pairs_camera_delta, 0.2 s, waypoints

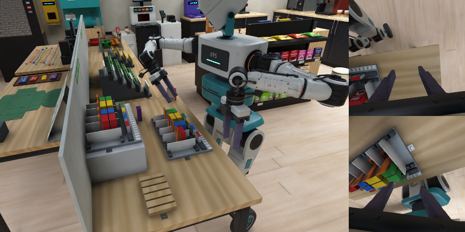R -12 -104 1340, 54 81 23, 35 -46 82, 77. L 221 95 935, 2 87 48, 31 45 -84, 67. Base. Camera 706, -3 -87 -49

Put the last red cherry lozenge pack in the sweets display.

R: position x=-1 y=-19 z=+36 rotation rx=+0.0 ry=+14.7 rz=+6.5 | L: position x=+0 y=+0 z=+0 rotation rx=-0.1 ry=+0.0 rz=+0.0 | base forward=+0 left=+0 turn_left=+0.0
